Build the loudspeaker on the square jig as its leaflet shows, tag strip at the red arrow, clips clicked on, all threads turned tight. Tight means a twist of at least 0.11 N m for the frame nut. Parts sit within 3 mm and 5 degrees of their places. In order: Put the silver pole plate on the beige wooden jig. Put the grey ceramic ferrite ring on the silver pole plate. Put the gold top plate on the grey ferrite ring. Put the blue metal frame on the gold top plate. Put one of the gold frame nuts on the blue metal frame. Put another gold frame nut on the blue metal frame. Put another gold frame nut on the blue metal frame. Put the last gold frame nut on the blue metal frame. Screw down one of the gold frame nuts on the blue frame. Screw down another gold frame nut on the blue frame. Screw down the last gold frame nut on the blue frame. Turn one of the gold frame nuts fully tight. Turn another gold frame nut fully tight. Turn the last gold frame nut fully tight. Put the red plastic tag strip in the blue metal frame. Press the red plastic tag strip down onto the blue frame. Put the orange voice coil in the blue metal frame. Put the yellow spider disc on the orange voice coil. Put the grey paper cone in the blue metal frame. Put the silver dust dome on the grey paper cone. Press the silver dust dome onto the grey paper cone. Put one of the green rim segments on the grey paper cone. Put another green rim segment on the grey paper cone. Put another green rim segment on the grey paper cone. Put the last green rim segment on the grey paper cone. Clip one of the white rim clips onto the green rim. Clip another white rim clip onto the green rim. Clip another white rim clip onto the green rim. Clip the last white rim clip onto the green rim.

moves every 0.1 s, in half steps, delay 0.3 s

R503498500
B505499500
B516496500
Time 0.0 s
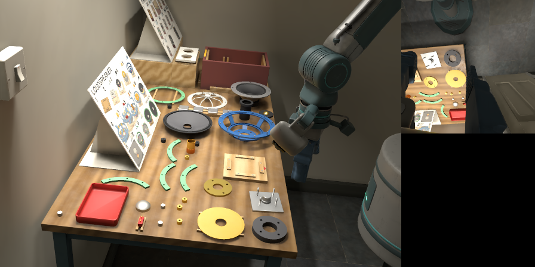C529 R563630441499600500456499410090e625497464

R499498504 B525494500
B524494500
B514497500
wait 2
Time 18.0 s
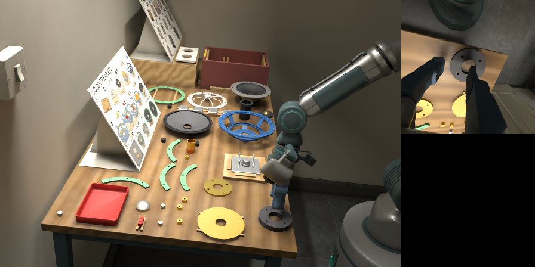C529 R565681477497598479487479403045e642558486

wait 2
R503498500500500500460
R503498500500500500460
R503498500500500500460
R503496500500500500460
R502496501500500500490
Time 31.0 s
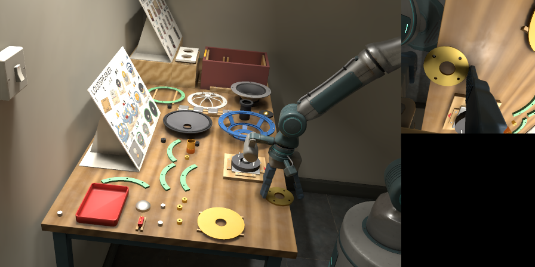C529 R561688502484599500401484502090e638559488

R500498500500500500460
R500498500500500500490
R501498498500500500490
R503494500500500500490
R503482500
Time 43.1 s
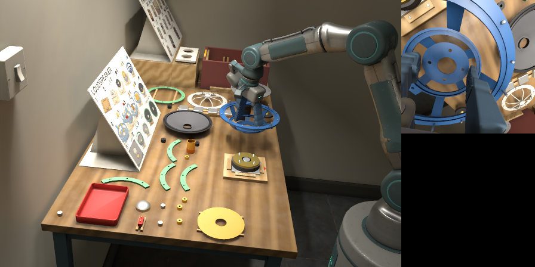C529 R546670585490599512436484575086e619571518

R491504394
R494512407496498499500
R494516427
R496510459
R501502486
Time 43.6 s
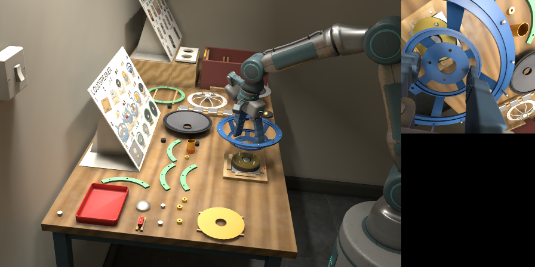C529 R543670556491599512436485576086e623565505

R503496500498500499500
hold
hold
hold
R501498498
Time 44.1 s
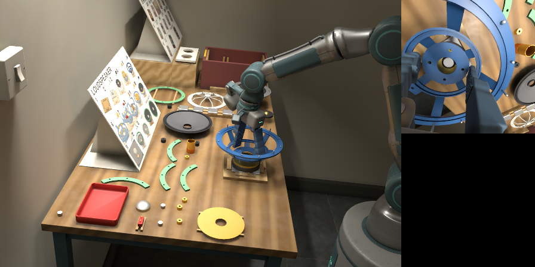C529 R542673546491599510436487575086e623564502

R501502498
R501506498497502500500
R501506498
R503506500
R503506500
R503506500
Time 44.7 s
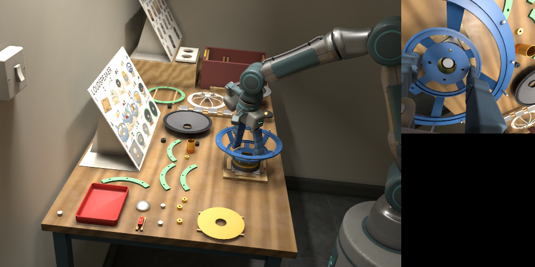C529 R542674546491599510436487576086e622565502

R501506498
R501504498
R501504498
R501504498
hold
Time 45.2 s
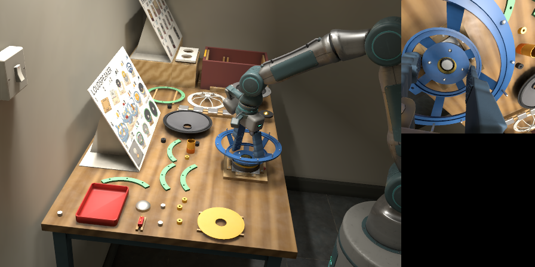C529 R542677546491599509436487576086e621565503

hold
R502500497500500500496
hold
R504496498498500499496
R504492498498500499494
R501488498
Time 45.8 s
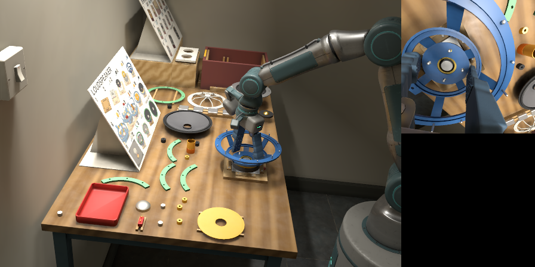C529 R542678546491599510436487576086e621565503

R501480498500500503495
R502460497
R504440498500500500500
R503430500
R502434501
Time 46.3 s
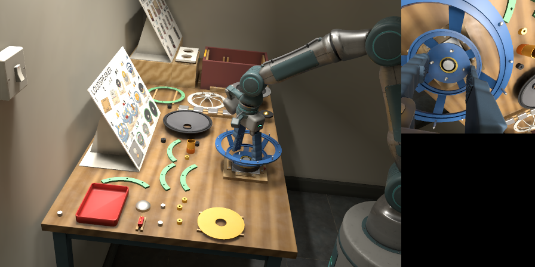C529 R542676545491599509436487576073e622565502

R501458498
R501484498
hold
hold
hold
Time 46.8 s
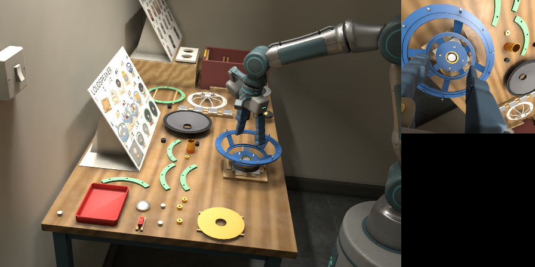C529 R543661545491599509436487576073e628563499

hold
R503498500
R504498501
hold
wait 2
R476488502502498501465
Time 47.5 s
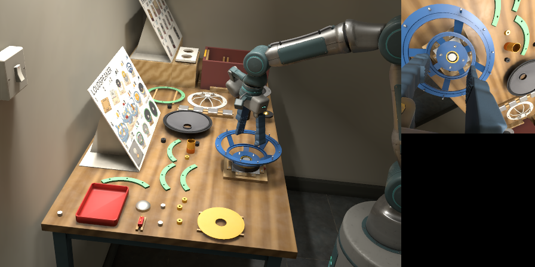C529 R543661545491599509436487576073e628563499

R446478504505494504500
R422480505506492505500
R407488506508490506500
R400496508509490507500
R400504508508490509500
R407522506508490509500
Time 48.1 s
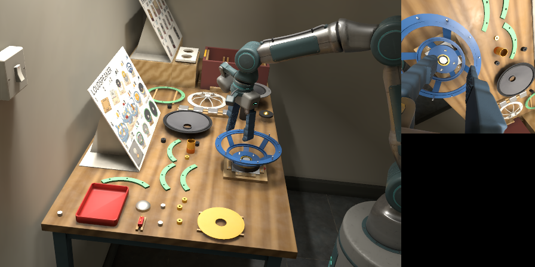C529 R533658546489599511434484573049e622565501

R418544504508490509500
R439568503505492506500
R460582502502496507500
R478582503502498504500
R489566501502498504500
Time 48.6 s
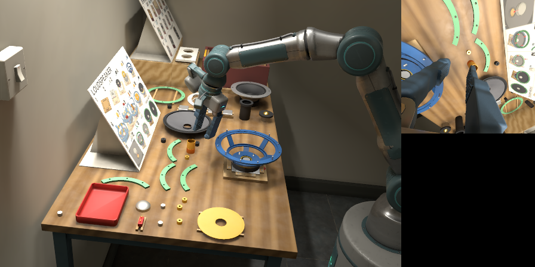C529 R507663548482597517429475565038e604574505

R496538499
hold
hold
hold
hold
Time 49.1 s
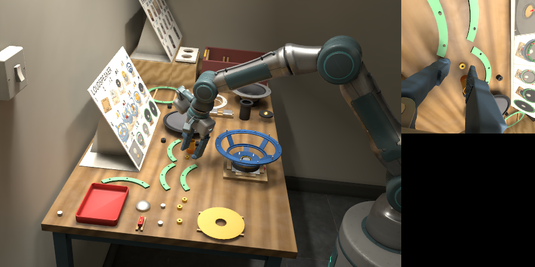C529 R500681549479596518428472563038e595581507

hold
R502516501500500500478
R502532504
R502530504
R500516503
R499510502
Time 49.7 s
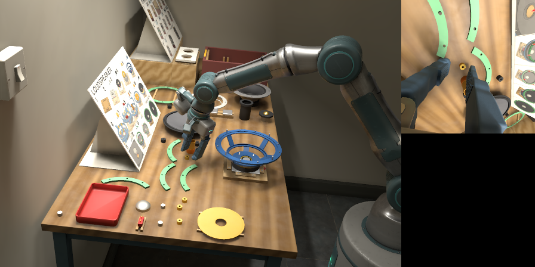C529 R500682549479596518428472563038e595581507

R499510502
R499508502
R502506501
R502504501
R502504501500500500493
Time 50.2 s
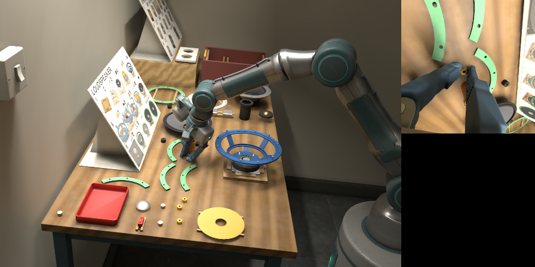C529 R499688550479596518428472563016e593583508

R503504500
R504504498
hold
R504502498
R504498498
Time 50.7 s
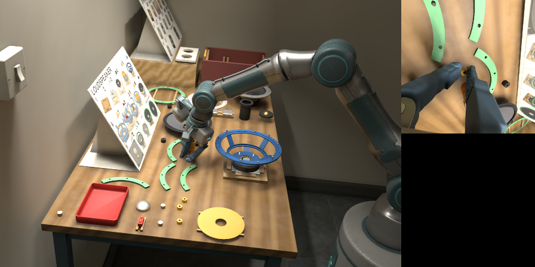C529 R499689550478596518428472563014e593584508

R504494498
R504482498
R503470500
R503466500
R501470498
R500482500
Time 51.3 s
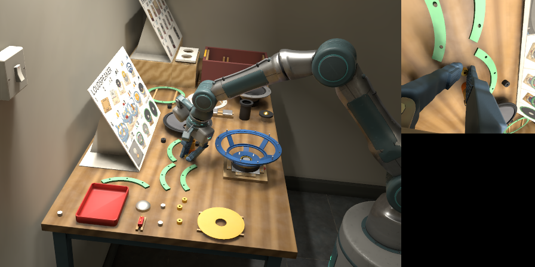C529 R499688550479596518428472563013e593583508

hold
R503498500
hold
R503490500
R506464499500498500500
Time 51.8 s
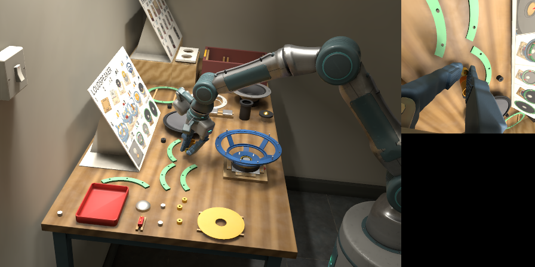C529 R499682550479596518428472563013e595581507

R514434498500492500500
R528412497500486500500
R542408495500478500500
R564422489502464501500
R585444485500452503500
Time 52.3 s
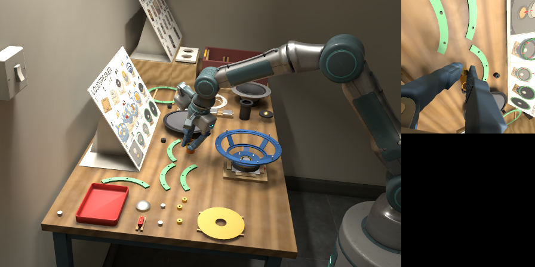C529 R500675549478596518426472561013e598579506

R601472485499446502500
R605494486499442502500
R604520484499442502500
R594538484499448502500
R570552489498460499500
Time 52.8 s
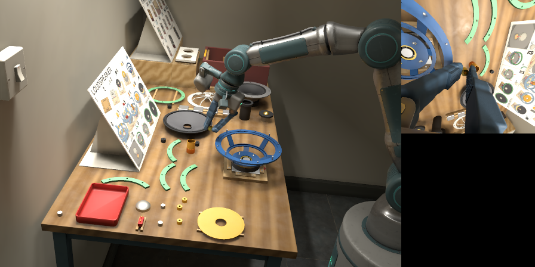C529 R519658547471595510410469531013e619566502

R546554493498474499500
R524536496498488499500
R508510496500496500500
R502498497
hold
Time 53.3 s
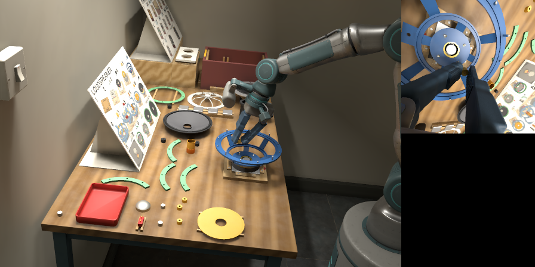C529 R540669544468595497406468492013e631562501

R501500498
R502512501
R502524501
R502524501
R501518498502500501500
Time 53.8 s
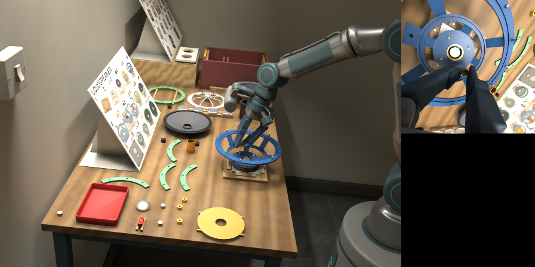C529 R541671543469595496406468490013e631562501

R501514498
R501510498
hold
hold
hold
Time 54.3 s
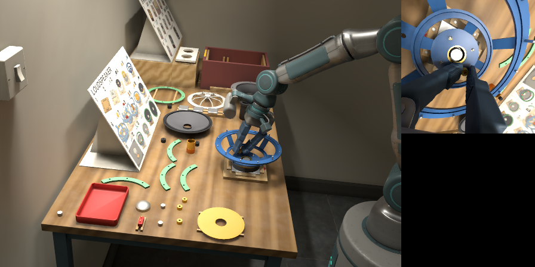C529 R541677544468595497406468490013e628563503

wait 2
R501502498
R502500501
R503500500
R504500498
R502500497
hold
R501498498
R501500498
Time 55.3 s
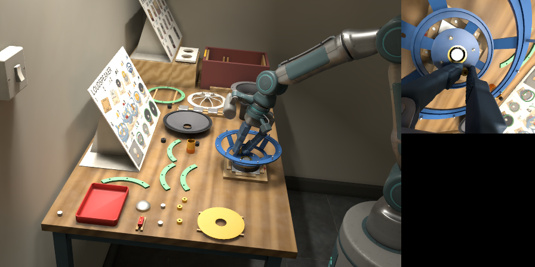C529 R541677544468595497406468490013e628563503

hold
R500502500
hold
R500502500
hold
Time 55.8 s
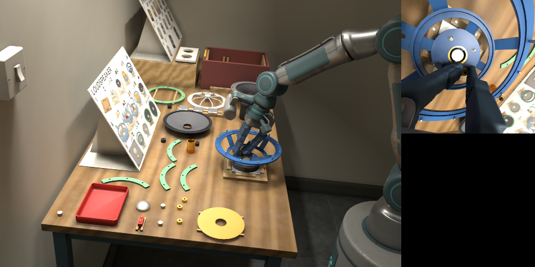C529 R541677544468595497406468490013e628563503

R501502498
hold
R501500498
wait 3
R503500500
hold
R502500497
R501500496
R500502497
hold
R498500499
hold
R499500502
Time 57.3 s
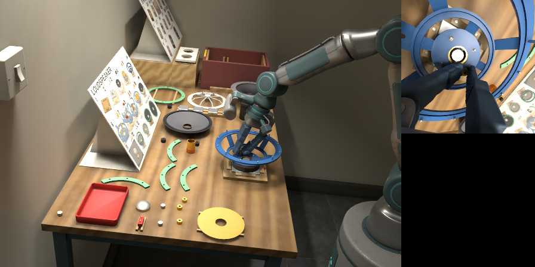C529 R541677544468595497406468490013e628563503

hold
R500500503
hold
R503500502
R503500502502500501500
R504500501
R504500498
hold
R502500497
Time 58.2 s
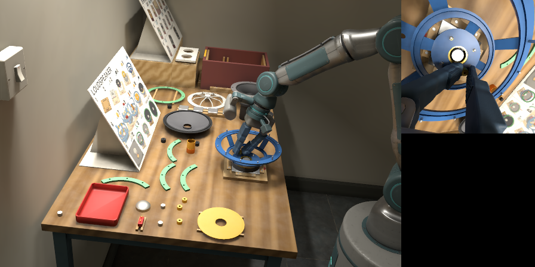C529 R541677544468595497406468490013e628563503

hold
R501502496
hold
R502500497
R502500494
R502502494
R502502491
R501498498500500500500
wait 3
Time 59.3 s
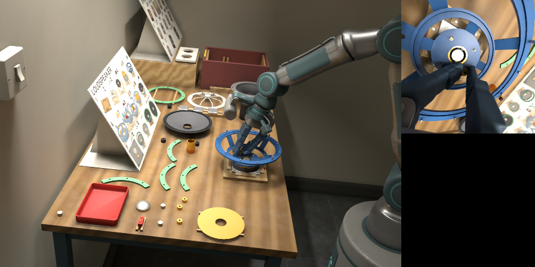C529 R541677543468595497406468490013e629563503

hold
R502498501500536500500
R502498507501570498500
R502498507503578500500
R505498506500576500500
R505498506499578502500
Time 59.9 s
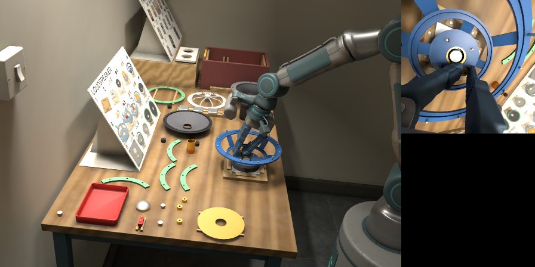C529 R541677544468595503406468507013e629563502

R505500506500580500500
R506500505502580501500
R506500505502582501500
R505500504499558502500
R502500501499526502500
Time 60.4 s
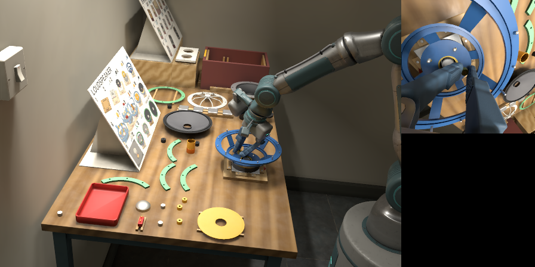C529 R542677546479595524434468568013e628562498

hold
hold
R501498498500500500500
hold
hold
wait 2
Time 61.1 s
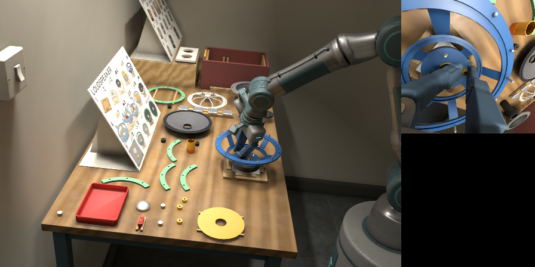C529 R543677546488594531462467586013e625563497

hold
hold
hold
hold
R501498498500500500510
R501498498500500500505
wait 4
R502492497
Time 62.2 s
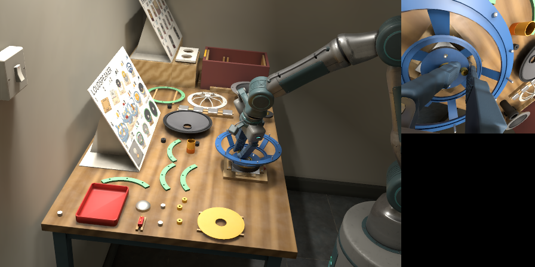C529 R543677546487594530461467586018e625563497

R504480495
R505468494
R505460494
R502462494
hold
R501492498
R502498501
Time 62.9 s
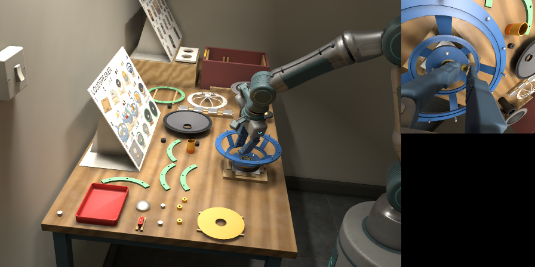C529 R544672545487594530461467586018e628562496

hold
hold
R491474485500492500520
R478450470497484500500
R463442450497476500500
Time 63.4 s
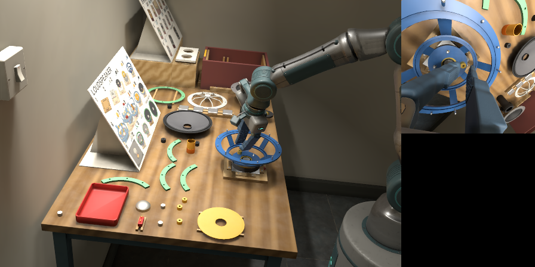C529 R544669545488594530461467586018e629562495

R450450441498470499500
R443468433498466499500
R443484430497464500500
R444492429497464500500
R446494430497464500500
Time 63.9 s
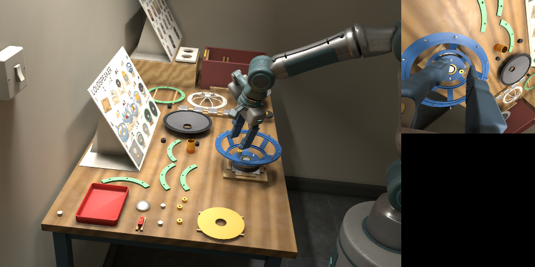C529 R536659535483595527447468579038e631561492

R444498431497464500500
R444498431497464500500
R446502430497464500500
R446506430497464500500
R447524431497464500500
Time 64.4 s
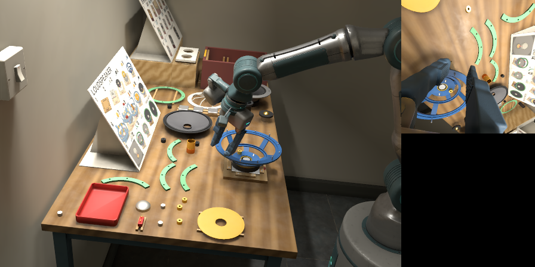C529 R520656516477595519424470557038e624563490

R449542435497466500500
R459566448497472500500
R471582462497480500500
R482582474499486502500
R488568483499492502500
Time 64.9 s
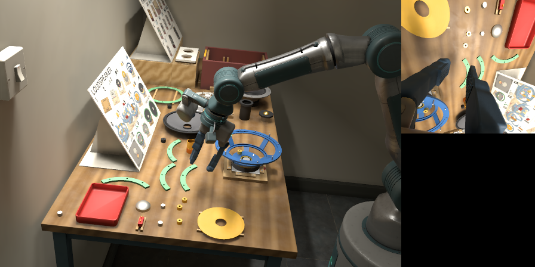C529 R505662497473596509409472530038e612568487

R496538492499496502500
R501512498
hold
hold
hold
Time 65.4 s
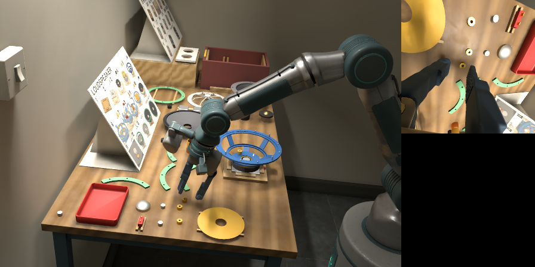C529 R499681490473596505406472518038e601574485

hold
R502496504
hold
hold
hold
R500518500499500502478
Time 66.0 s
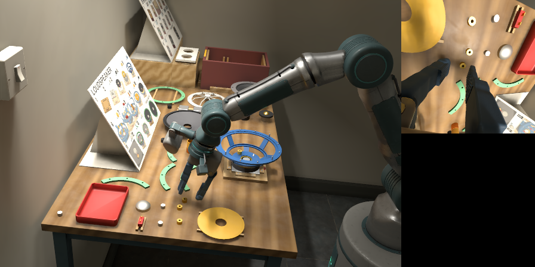C529 R499681491472596505406472518038e601574486

R500536500
R500534500500500500500
R500518500
R500510500
R499508502
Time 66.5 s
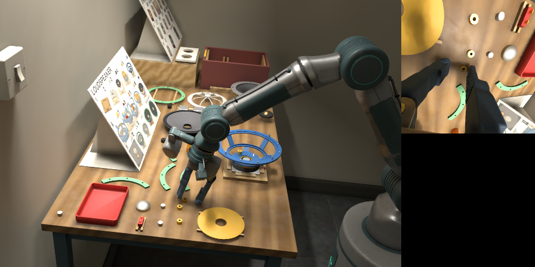C529 R499686491472596505406472519033e599575486

R499508502
R500506503
R502504501
R502504501500500500493
R504504501
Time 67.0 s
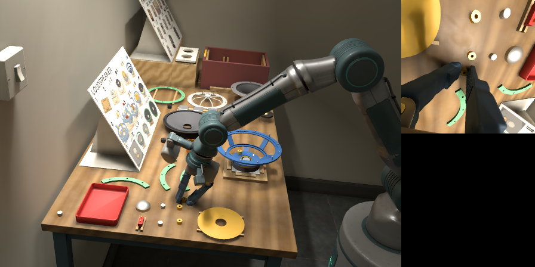C529 R498689491472596505406471518016e597576486

R506504499
hold
R506502499
R506498499
R506492499
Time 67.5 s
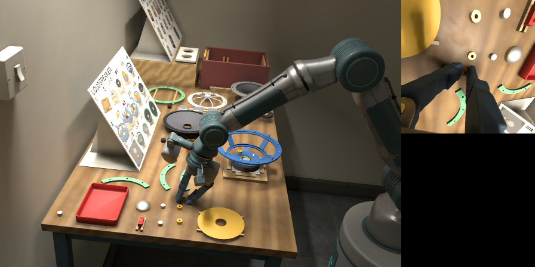C529 R498689491471596505406471518013e597576486

R504482501
R503472502
R502468501
R502470501
R503480500
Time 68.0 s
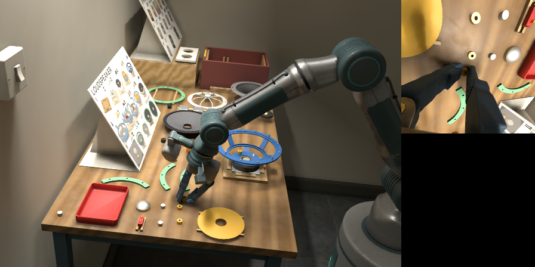C529 R499687491472596505406471518013e598576486

hold
R502496501
hold
R503492502
R508464506500494500500
R513428510500486500500
